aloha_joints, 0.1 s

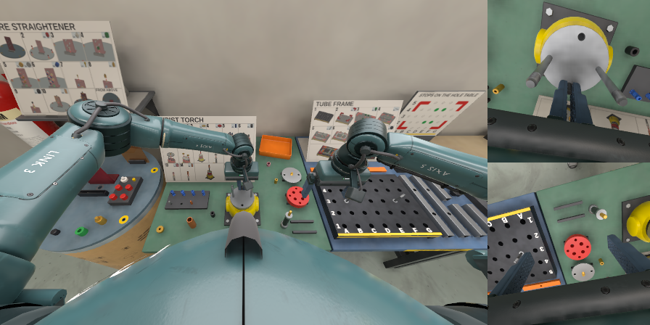R joints 60 62 -68 127 -104 94 -119, 353 -238 227, 0 1 -100, 0 100 1, 110. L joints 84 10 -114 83 -93 64 -105, 448 6 116, 0 -1 -100, -1 100 -1, 7. Torso joints 498. Base. Head 0 49. Camera 107 0 643, 66 0 -75, 0 -100 0
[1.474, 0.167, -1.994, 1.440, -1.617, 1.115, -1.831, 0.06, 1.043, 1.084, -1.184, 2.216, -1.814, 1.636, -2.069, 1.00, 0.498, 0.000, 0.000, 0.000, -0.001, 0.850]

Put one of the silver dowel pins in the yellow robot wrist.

[1.473, 0.167, -1.995, 1.439, -1.618, 1.114, -1.830, 0.15, 1.043, 1.084, -1.184, 2.216, -1.814, 1.637, -2.069, 1.00, 0.498, 0.000, 0.000, 0.000, -0.002, 0.849]
